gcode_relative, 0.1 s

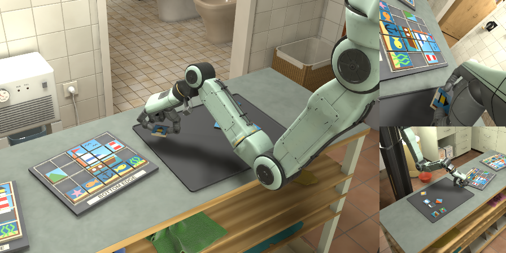R 653 -124 49, 4 -14 -99, 96 30 0, 25, tips 22 26 129, 23 86 131, 8 54 75, -14 51 68. Base. Camera -22 860 891, 41 -71 -57, -85 -52 4

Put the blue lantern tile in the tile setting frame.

G91 G1 X10.9 Y7.8 Z-0.6 A-0.1 B-0.2 C3.9 S9.9
